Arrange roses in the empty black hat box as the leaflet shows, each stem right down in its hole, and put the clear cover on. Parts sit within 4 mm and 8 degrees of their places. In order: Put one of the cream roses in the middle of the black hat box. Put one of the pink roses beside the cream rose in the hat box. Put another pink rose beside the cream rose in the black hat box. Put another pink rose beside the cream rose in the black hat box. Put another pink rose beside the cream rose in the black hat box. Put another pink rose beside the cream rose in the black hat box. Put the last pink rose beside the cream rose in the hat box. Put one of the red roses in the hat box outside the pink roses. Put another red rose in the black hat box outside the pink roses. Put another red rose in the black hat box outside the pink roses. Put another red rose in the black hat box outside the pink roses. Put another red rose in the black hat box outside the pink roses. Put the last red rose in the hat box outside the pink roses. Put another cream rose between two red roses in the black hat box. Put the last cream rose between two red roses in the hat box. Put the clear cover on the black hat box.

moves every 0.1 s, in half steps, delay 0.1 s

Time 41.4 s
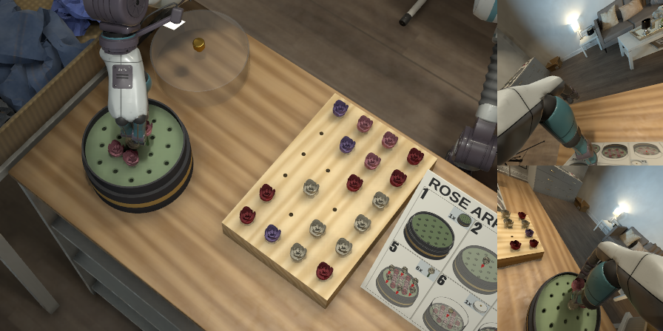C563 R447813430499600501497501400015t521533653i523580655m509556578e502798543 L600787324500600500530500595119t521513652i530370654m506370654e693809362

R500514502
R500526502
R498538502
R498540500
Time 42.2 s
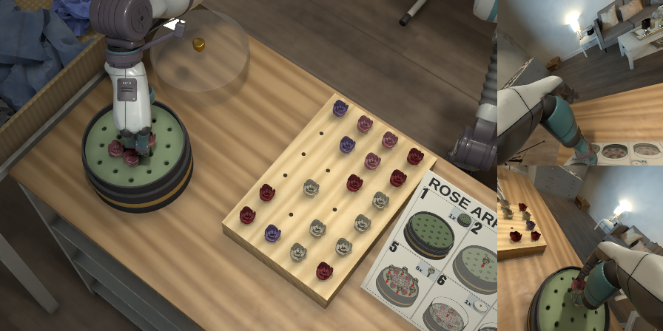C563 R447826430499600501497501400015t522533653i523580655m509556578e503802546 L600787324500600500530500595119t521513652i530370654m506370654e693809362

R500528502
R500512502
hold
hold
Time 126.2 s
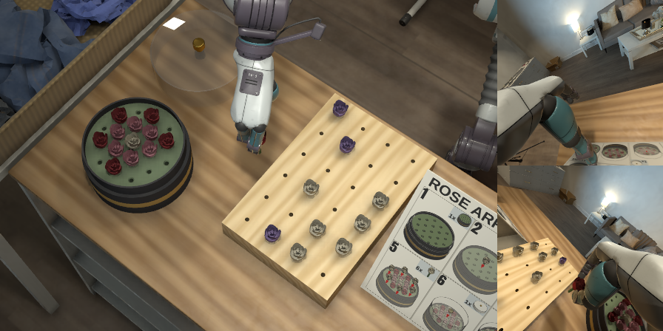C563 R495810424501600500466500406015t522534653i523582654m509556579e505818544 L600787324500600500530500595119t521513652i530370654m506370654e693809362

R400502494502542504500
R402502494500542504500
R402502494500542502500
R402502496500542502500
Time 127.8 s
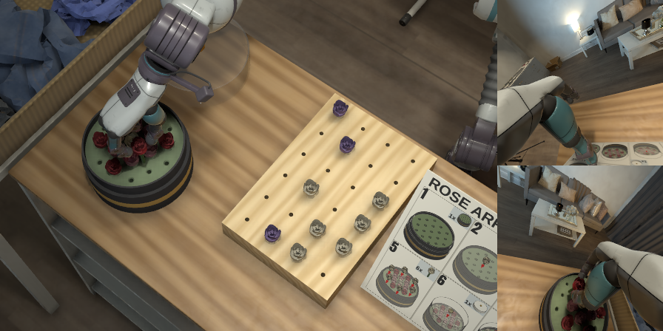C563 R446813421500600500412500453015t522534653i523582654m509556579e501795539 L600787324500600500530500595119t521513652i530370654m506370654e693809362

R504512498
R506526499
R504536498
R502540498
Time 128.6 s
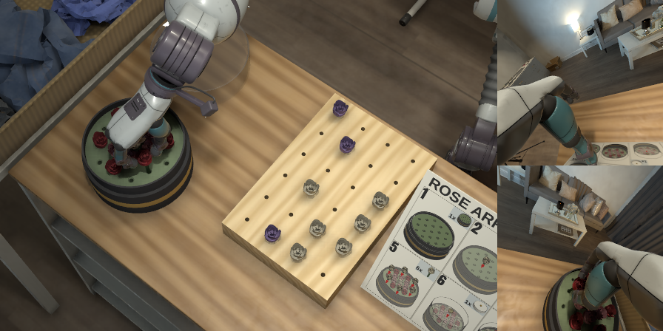C563 R447826421500600501412500453015t522534653i523582654m509556579e502802541 L600787324500600500530500595119t521513652i530370654m506370654e693809362

R500526500
hold
hold
hold
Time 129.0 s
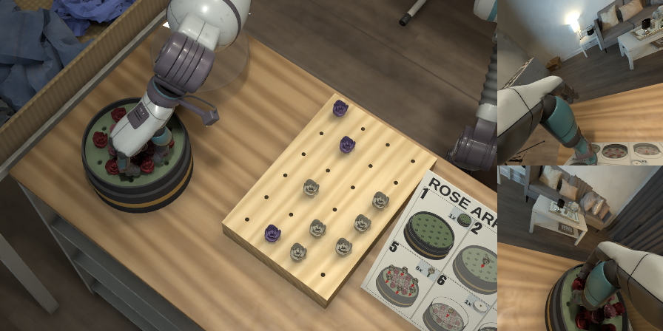C563 R447831421500600501412500453015t522534653i524582654m509556579e502803541 L600787324500600500530500595119t521513652i530370654m506370654e693809362

Rt500504499i500495499
R500498500t499500500i500500501
Rt500499500i500501500
hold
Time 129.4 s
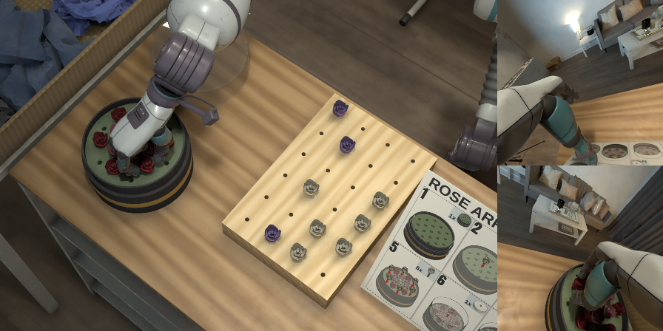C563 R447830421500600500412500453017t522532653i523584655m509556579e502803541 L600787324500600500530500595119t521513652i530370654m506370654e693809362

Rt500499500i500501499
Rt500499500
Rt500495500i499505500m500500501
R500498500t500493500i499507500m500499506
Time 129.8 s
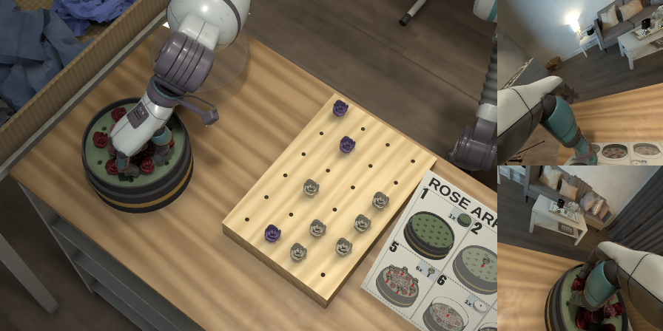C563 R447830421500600500412500453020t522530653i523586654m509556579e502803541 L600787324500600500530500595119t521513652i530370654m506370654e693809362

R500478500m500498509
R504456500t499497500m500498509
R536448497500498500500m500500507
R575458492500494500500m500501505
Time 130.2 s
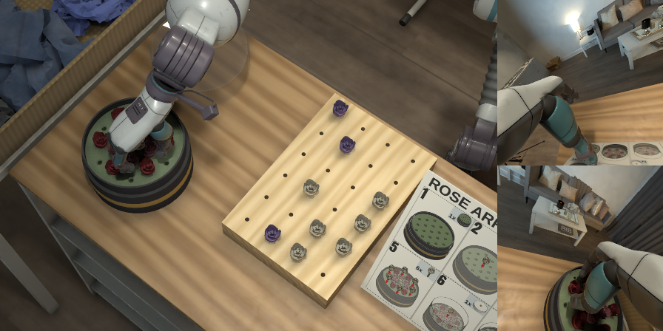C563 R449824421500600500412500452027t521525653i522591654m509554590e502801541 L600787324500600500530500595119t521513652i530370654m506370654e693809362

R603478489500492500500
R613494488500492500500
R620506486502490498500
R620510486502490498500
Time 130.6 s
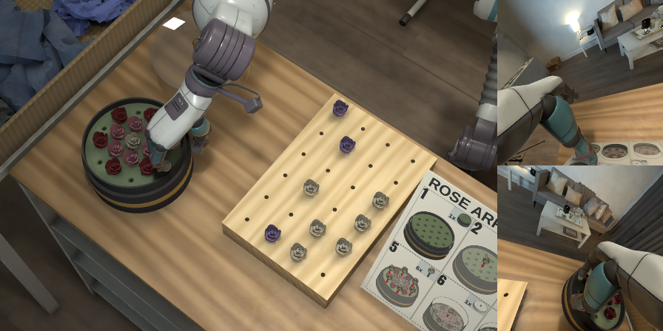C563 R470821419499600500415499447028t521524653i522591654m509555592e502805542 L600787324500600500530500595119t521513652i530370654m506370654e693809362

R620512486502490498500
R617516488500492498500
R617520488500490498500
R617524488500490496500
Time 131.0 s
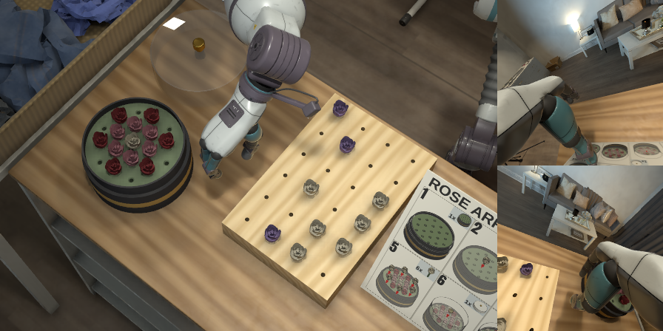C563 R494824416498600500418499442028t521524653i522591654m509555592e502805542 L600787324500600500530500595119t521513652i530370654m506370654e693809362

R618526486500490496500
R616526486500492498500
R607526487500492498500
R595524490500492498500
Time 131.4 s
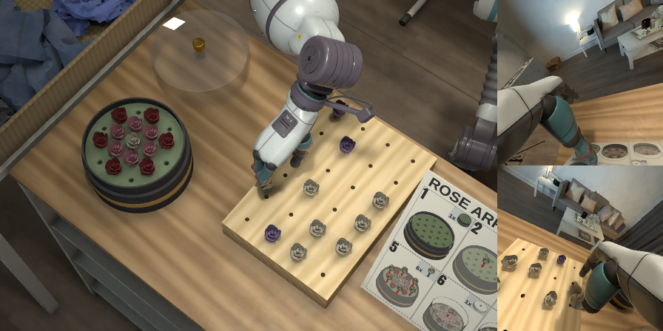C563 R516829414499600500422499437028t521524653i522591654m509555592e501797539 L600787324500600500530500595119t521513652i530370654m506370654e693809362

R561520495
R526516498
hold
R498506500
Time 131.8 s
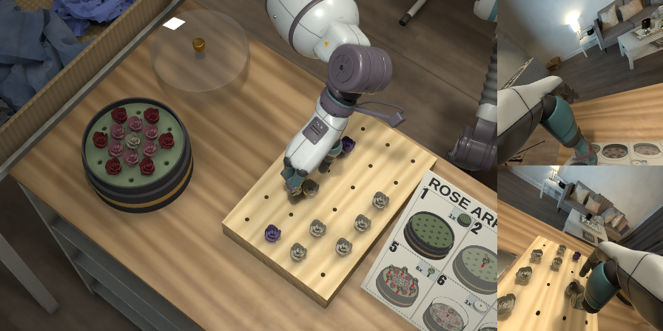C563 R524832413499600500423500436028t521524653i522591654m509555592e500792537 L600787324500600500530500595119t521513652i530370654m506370654e693809362

R498504500
hold
hold
hold
R502518500t500503500i500499500
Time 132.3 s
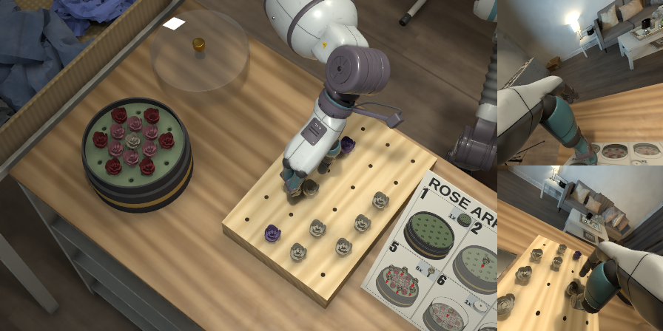C563 R524833413500600500423500436028t521524653i522591654m509555592e501793537 L600787324500600500530500595119t521513652i530370654m506370654e693809362

R502536500t500504500i500497500
R502540500t500504500
R500528500t500504500i500497500
R500516500i500497500
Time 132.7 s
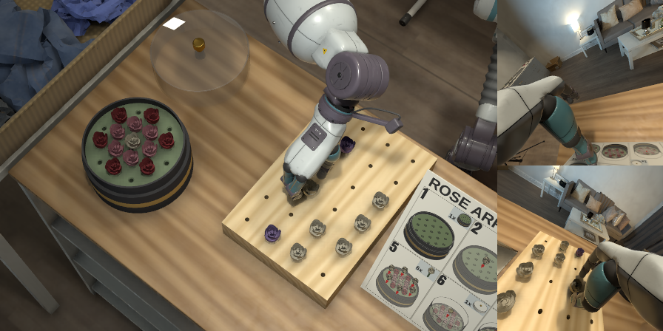C563 R524839413500600500423500436023t521528653i522589654m509555592e501795538 L600787324500600500530500595119t521513652i530370654m506370654e693809362

R500508500t500503500
Rt500503500i500497500
Rt500503500
Rt500503500i500497500
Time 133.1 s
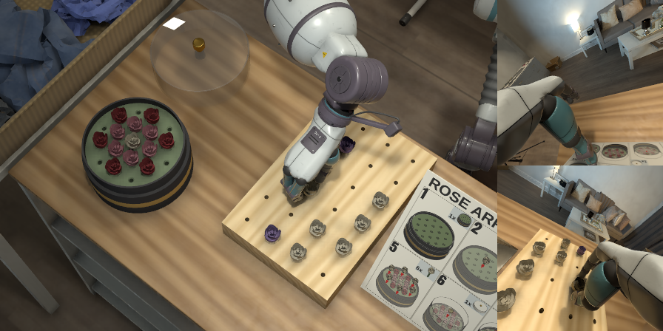C563 R524840413500600500423500436018t522532653i523586654m509555592e501795538 L600787324500600500530500595119t521513652i530370654m506370654e693809362

Rt500503500
Rt499500500i500497500
R500488500t500501500i500499500
R500466500t501505499i501495499m500500498
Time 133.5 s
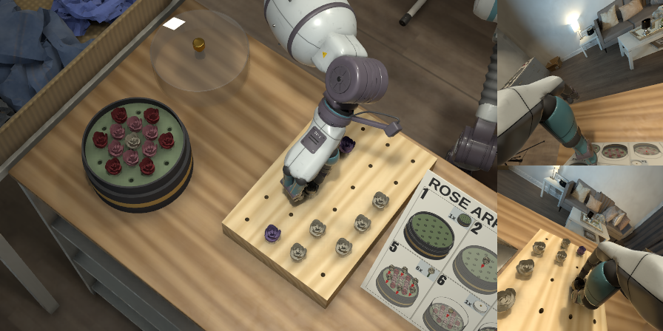C563 R524840413500600500423500436016t521533653i523584654m509555592e501795538 L600787324500600500530500595119t521513652i530370654m506370654e693809362

R500434500t501510498i501492498m500499496
R500408500
R487394507t501510498i501491498m500500496
R464400517m500500496
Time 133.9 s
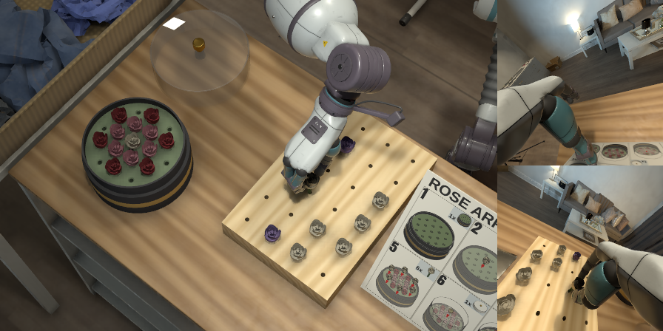C563 R524826413500600500423500436013t522535653i523583654m509554589e500790537 L600787324500600500530500595119t521513652i530370654m506370654e693809362

R437420531m500500496
R414446541m500500496e506570527
R402470548e512580529
R395488551502500500500m500500496e514588523
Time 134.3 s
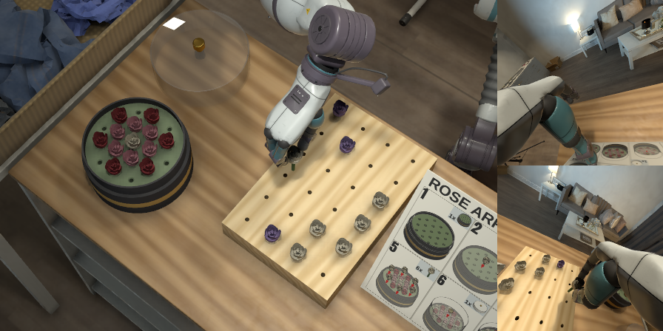C563 R511811420500600500424500436013t522535653i523583654m509554583e502802541 L600787324500600500530500595119t521513652i530370654m506370654e693809362

R395494549502504502500e514580519
R395502551502510502500e515568515
R395502551502520502500m500501498e513546515
R395502551502530500500
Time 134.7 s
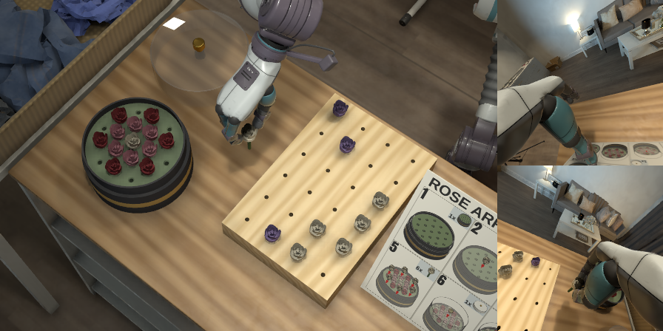C563 R490810430501600500421500439013t522535653i523583654m509554580e505816545 L600787324500600500530500595119t521513652i530370654m506370654e693809362

R395502551502536502500
R393502551502540502500
R395504551502540502500
R395502551502540502500
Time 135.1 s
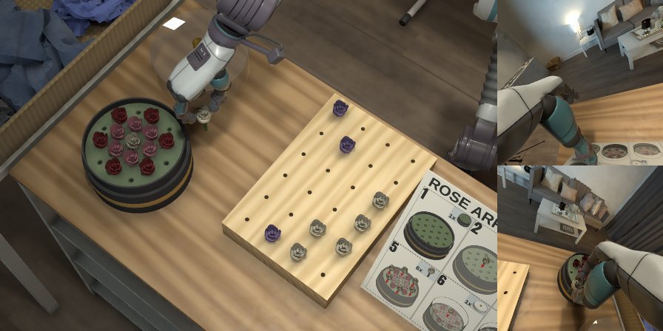C563 R469810440501600500408501460014t522535653i523583654m509555579e506819546 L600787324500600500530500595119t521513652i530370654m506370654e693809362

R395500549502540502500
R393502549502540502500
R402502546502536504500
R416502541502532504500e496480500
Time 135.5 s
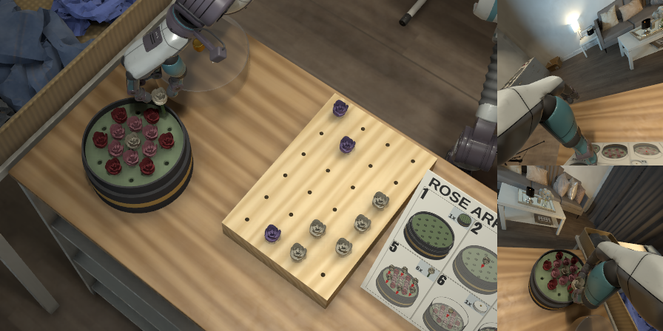C563 R449810450502600500401502485014t522535653i523583654m509555579e505818545 L600787324500600500530500595119t521513652i530370654m506370654e693809362

R443504527502522504500e498482504
R471512514e500492504
R492514503e502506502
hold
